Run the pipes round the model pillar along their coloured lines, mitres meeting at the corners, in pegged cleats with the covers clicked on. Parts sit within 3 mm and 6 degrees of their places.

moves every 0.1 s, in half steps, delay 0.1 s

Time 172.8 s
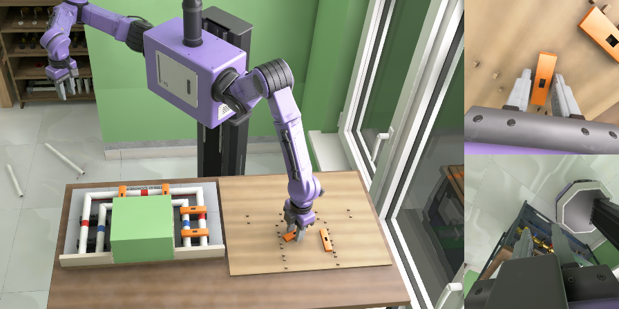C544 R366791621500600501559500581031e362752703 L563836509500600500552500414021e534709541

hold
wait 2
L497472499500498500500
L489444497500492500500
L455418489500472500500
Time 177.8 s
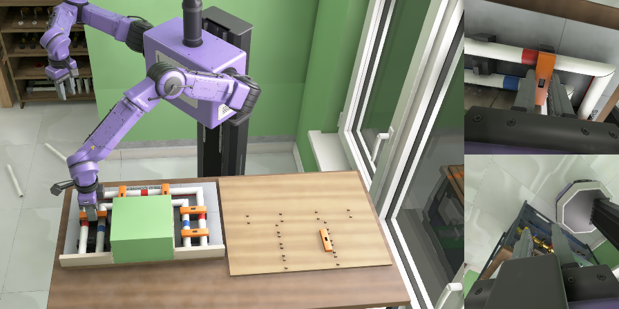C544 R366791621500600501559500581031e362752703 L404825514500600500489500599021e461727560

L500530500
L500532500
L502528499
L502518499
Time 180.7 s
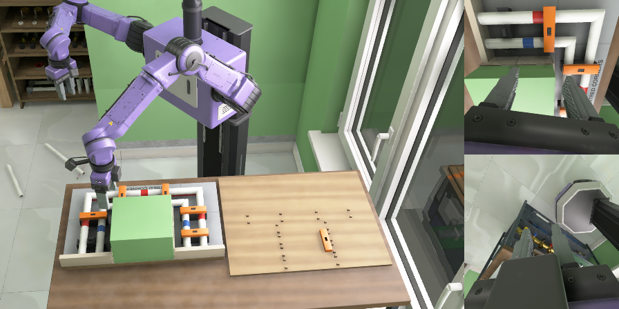C544 R366792621500600501559499581031e362752703 L422800511500600499515501599075e474709564

L674504475501572497500e621446473
L675512477501572497500
L675514477499574498500
L676516479500576500500
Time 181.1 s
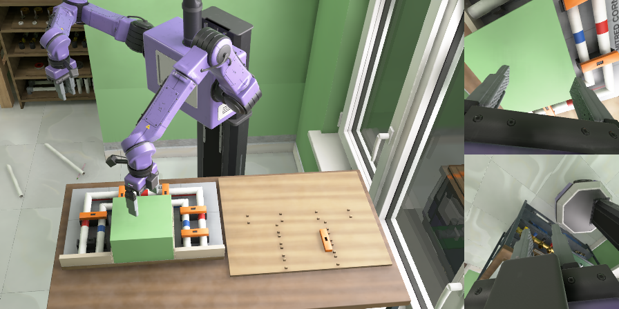C544 R366791621500600501559499581031e362752703 L453800506500600499555501583093e498698559

L676516481500580500500
L675518483501584497500e647498479
L673520484501588497500e624500495
L665520486501588497500e566492517
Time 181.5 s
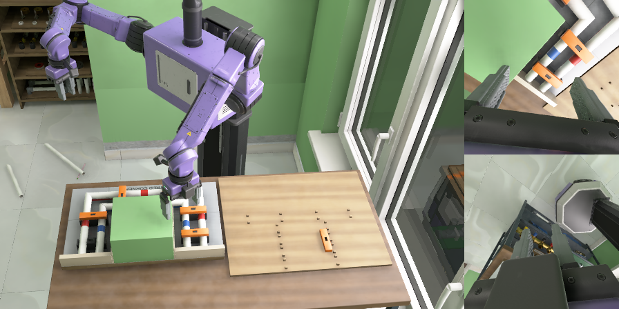C544 R366791621500600501559499581031e362752703 L481802503499600500586501551093e521696556

L660520488499588498500e510484532
L655518492499588498500e483484533
L656516491499590498500e484490522
L659516492499590498500e497496509
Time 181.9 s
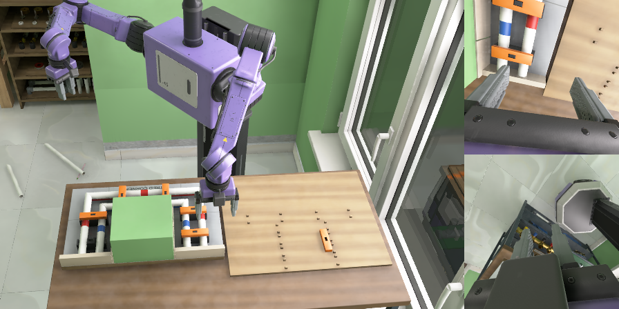C544 R366792621500600501559499581031e362752703 L505806501499600500600501505093e523694561

L664516495499592498500e508500500
L666516496497592499500e518504492
L670516499497594499500e527508485
L671516503499594496500e534514481
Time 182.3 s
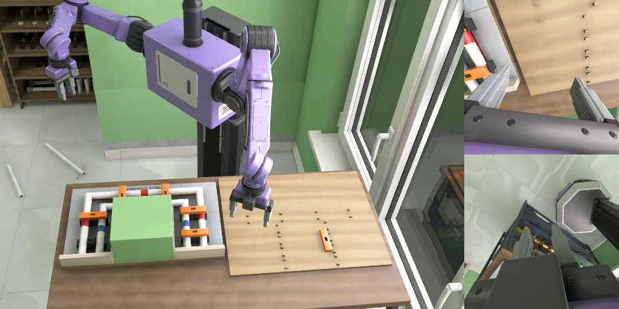C544 R366791621500600501559500581031e362752703 L531808501498600500590502456093e526694560

L672518507499594496500e539518477
L676518508499592496500e544522474
L677518510499592498500e549526470
L673524511499590498500e556534466
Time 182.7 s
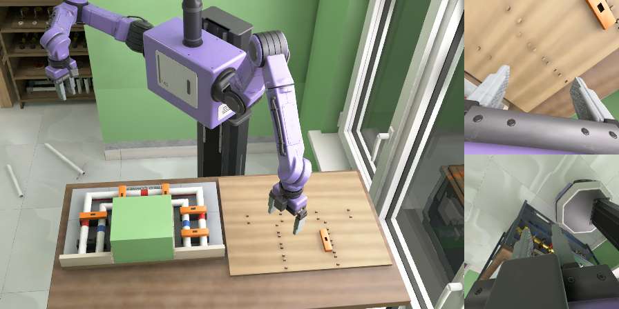C544 R366791621500600501559500581031e362752703 L558811502499600500557501418093e534698557

L665534511499586496500e559542461
L637556510499572496500e553550450
L605580507499554496500e542560439
L569588506499534496500e524560436
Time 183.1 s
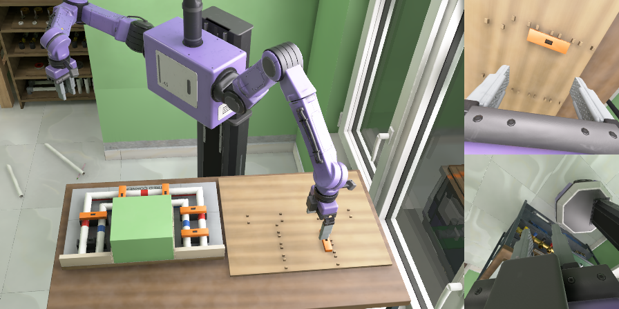C544 R366791621500600501559500581031e362752703 L580818503499600500518501402093e543705549

L539582503e512554444
L520556502e503536461
L507532502499502498500
hold
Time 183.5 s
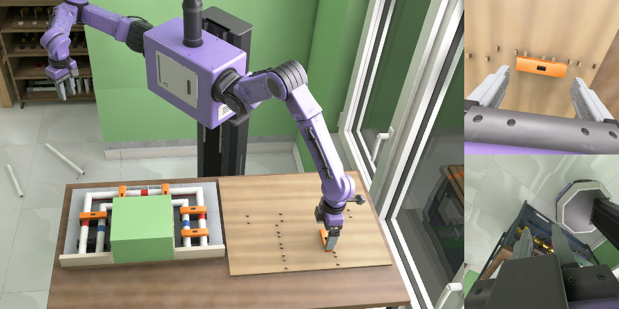C544 R366791621500600501559500581031e362752703 L585829503500600500511500401093e544712542

hold
hold
L500514500e496508489
L500528500e495518478
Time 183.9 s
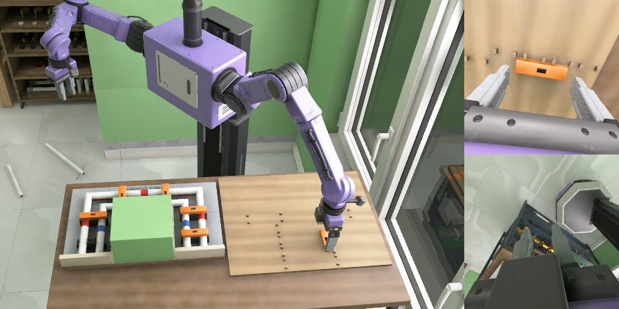C544 R366791621500600501559500581031e362752703 L585830503500600500511500401093e544712542

L499538503500502500500e496524474
L499538503e497524478
L499528503
hold
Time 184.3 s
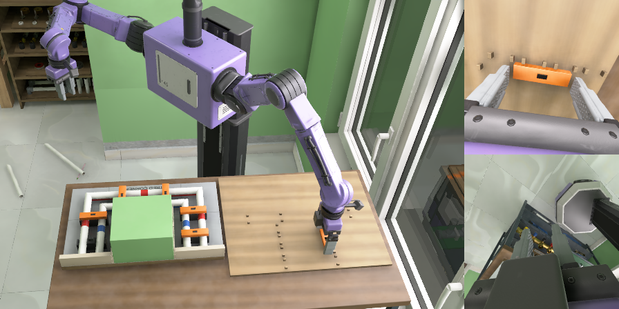C544 R366792621500600501559499581031e362752703 L585836504500600500510500400093e544716538

hold
L500500500500500500460
L500500500500500500460
L500500500500500500460
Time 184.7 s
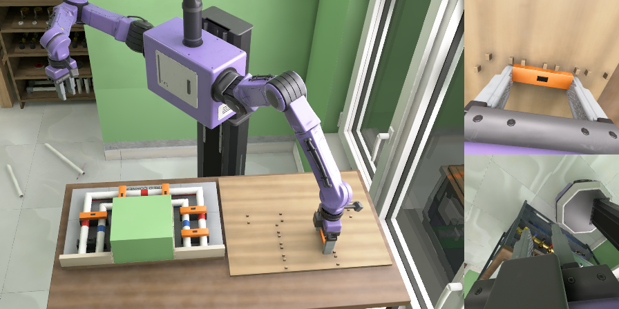C544 R366791621500600501559500581031e362752703 L585836504500600500510500400081e544717538

L500500500500500500490
L500500500500500500490
L500500500500500500490
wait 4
L500472500e477488501
L498442501e461470508
L487400500500502500500e440448523
L472370498500506500500e418438532
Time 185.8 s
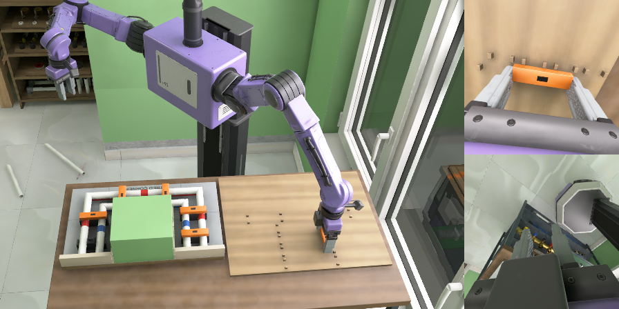C544 R367791621500600501559500581031e362752703 L585832504500600500510500400081e539713539

L444358496500514500500e401432546
L419360496502520499500e394432556
L385384494502528499500e394438564
L362410493503534501500e397448568
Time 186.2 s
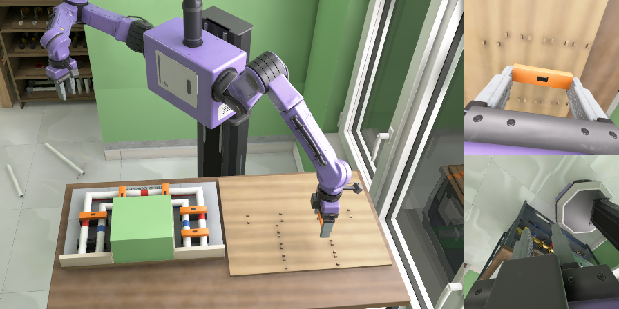C544 R366791621500600501559499581031e362752703 L576810503501600499502499400081e523702547

L343442493503540501500e403462564
L332466492501542502500e408474560
L326482492501544502500
L323492490501546502500
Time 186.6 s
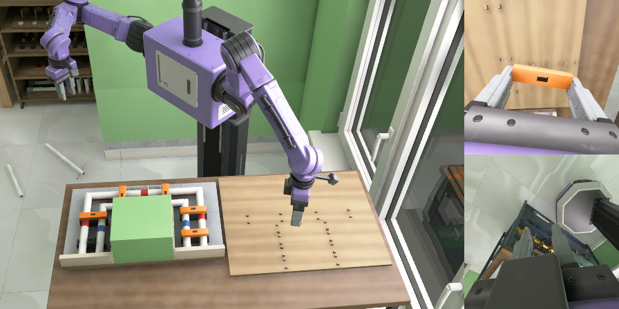C544 R366791621500600501559499581031e362752703 L552800501501600500481500402081e507697557

L323496490501546502500
L323498490501546502500e433500542
L323500490501544502500
L321500491501544502500
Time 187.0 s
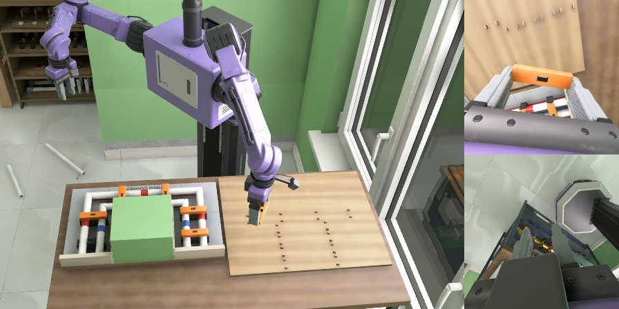C544 R366791621500600501559500581031e362752703 L524799500501600500458500409081e496696564

L321500491501544502500
L321498491501544502500
L321498491501544502500
L321498491501546502500
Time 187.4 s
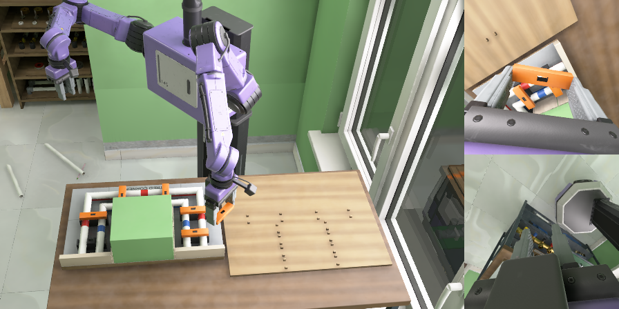C544 R366791621500600501559500581031e362752703 L496799498501600500437501422081e488698568

L321498491501546502500
L319498491501546502500
L319498491501544502500e466530477
L319498491501544502500
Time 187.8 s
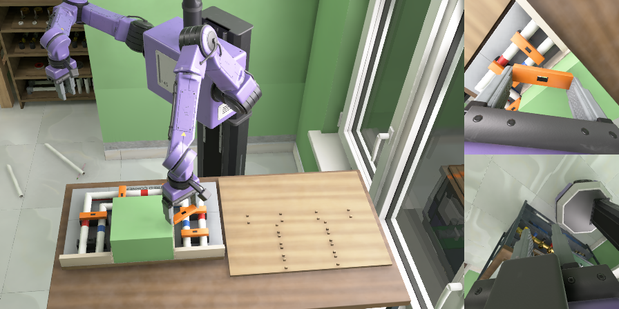C544 R366791621500600501559500581031e362752703 L468799496501600500420501440081e481702567

L321498489501544502500
L321498489501544502500
L321498489499544503500
L323500490499544503500
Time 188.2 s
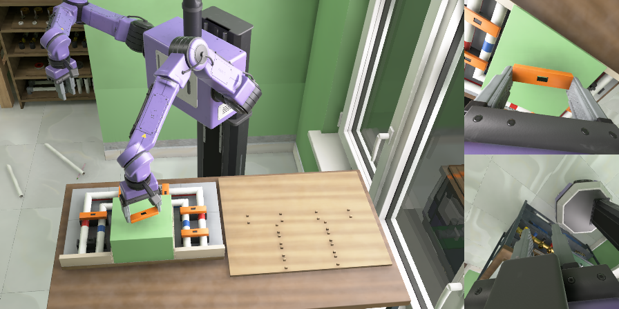C544 R366791621500600501559500581031e362752703 L444798495502600500409502458081e476707563

L331508490499542504500
L345522492501538504500
L382546493501528504500
L423568495501518502500
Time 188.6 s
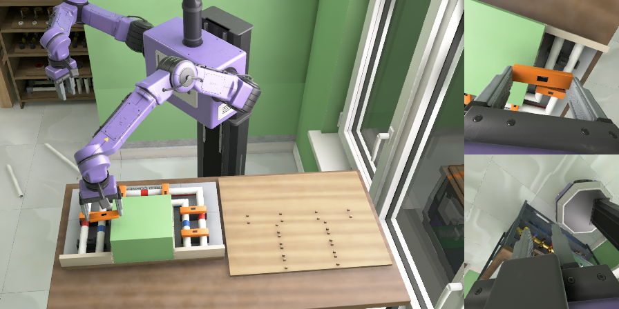C544 R366791621500600501559500581031e362752703 L414800493501600500401502483081e466725553

L461582495499510503500
L485586498
L496580499
L498570501
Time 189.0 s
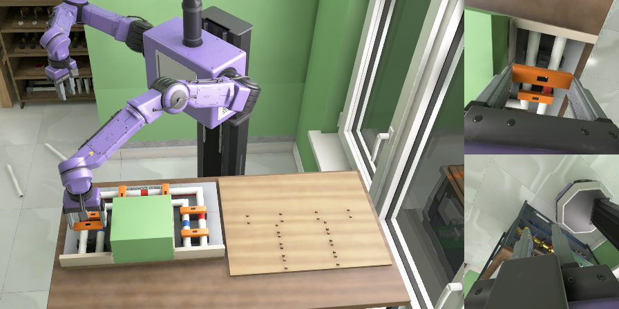C544 R366791621500600501559500581031e362752703 L407813493501600500401501489081e463735550

L500548500
hold
hold
L500502500
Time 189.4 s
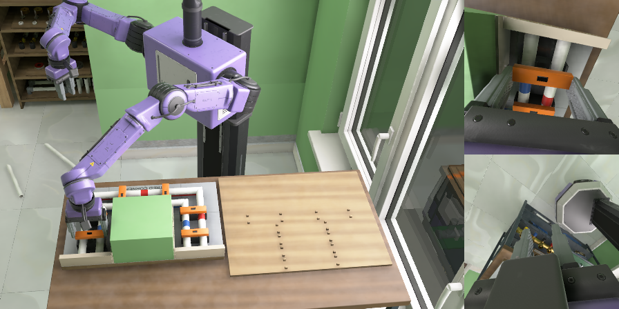C544 R366792621500600501559499581031e362752703 L407820493501600500401501489081e462737549

hold
hold
L500506500
L500512500501500502500
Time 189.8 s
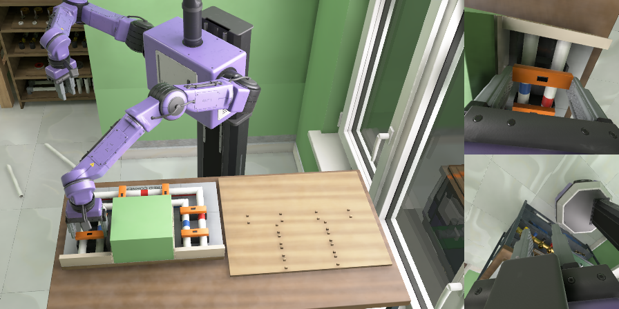C544 R366792621500600501559499581031e362752703 L407821493500600500401500489081e462738549

L500518500
L500522500
L500526500
L500528500
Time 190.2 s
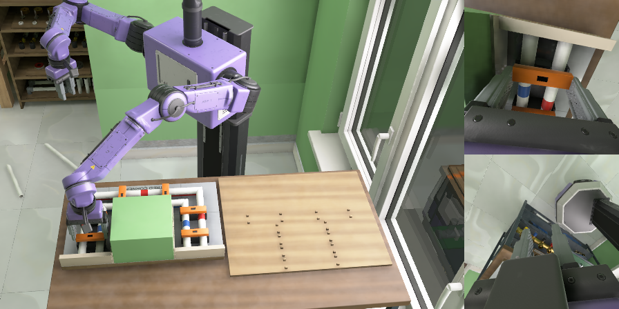C544 R366791621500600501559500581031e362752703 L407823493500600500401500489081e462738549

L500528500
L500528500
L500528500
L500526500
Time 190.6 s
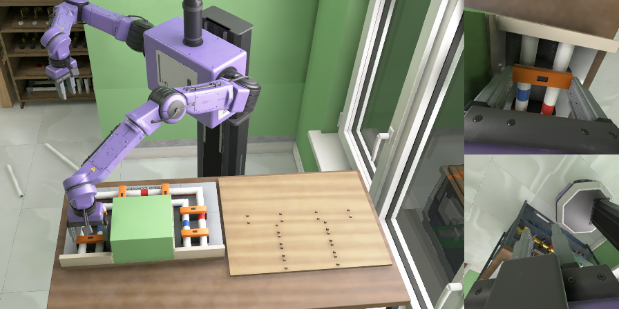C544 R367791622500600500559500581031e362752703 L407825493500600499401500489081e462741548

L500516500
L500504500
L500496500
L500492500
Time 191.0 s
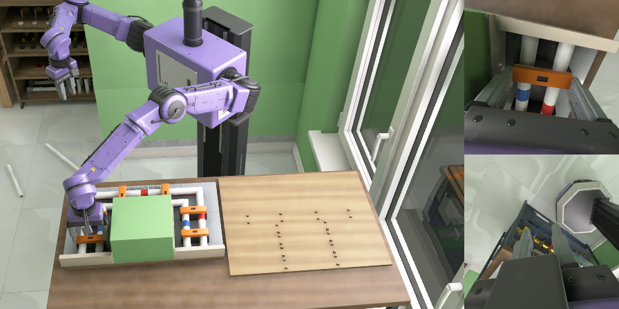C544 R366792621500600501559500581031e362752703 L407825493500600500401500489081e462740548

L500490500
hold
hold
hold
